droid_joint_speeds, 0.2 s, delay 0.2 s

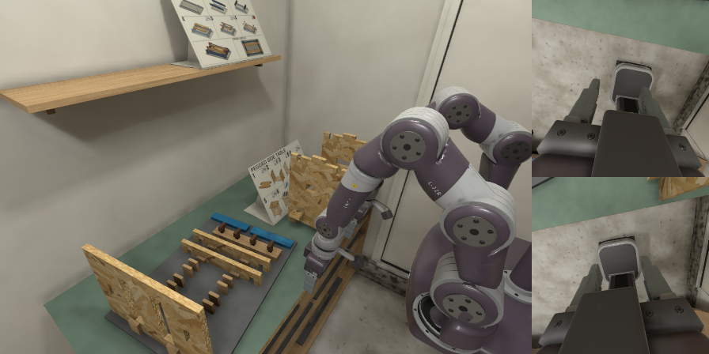R joints -22 1 48 104 -6 21 27, 360 -79 1023, 10 0 -99, 1 -100 0, 62. L joints 0 13 24 124 -1 13 1, 360 189 1026, 10 0 -100, 1 -100 0, 62. Torso joints 812. Base. Camera 159 678 1678, 52 -68 -52, -79 -61 0

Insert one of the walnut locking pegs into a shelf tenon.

[0.01, 0.02, 0.00, 0.01, 0.00, -0.02, 0.00, 0.34, -0.01, 0.01, 0.00, 0.00, -0.01, -0.02, 0.01, 0.34, -0.097, 0.000, 0.000, 0.00]
